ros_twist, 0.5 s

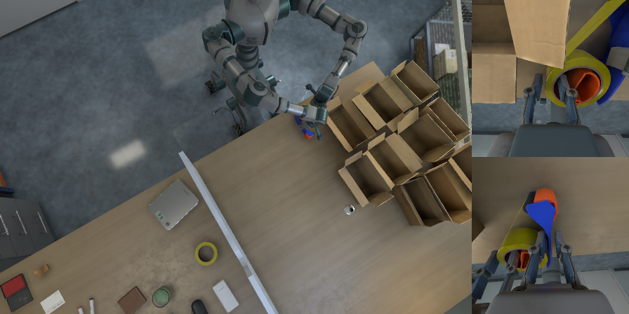R 589 -14 51, -17 -5 -98, -2 -100 6, 16. L 539 90 43, -1 1 -100, -2 -100 -1, 29. Base. Camera 837 -581 1536, -19 11 -98, 52 85 0

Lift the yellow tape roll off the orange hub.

right_twist: {linear: {x: 0.000, y: 0.000, z: 0.001}, angular: {x: 0.00, y: 0.00, z: 0.00}}
right_gripper: {position: 0.000}
left_twist: {linear: {x: 0.000, y: 0.000, z: 0.000}, angular: {x: 0.00, y: 0.00, z: 0.00}}
left_gripper: {position: 0.029}
cmd_vel: {linear: {x: 0.000, y: 0.000}, angular: {z: 0.000}}
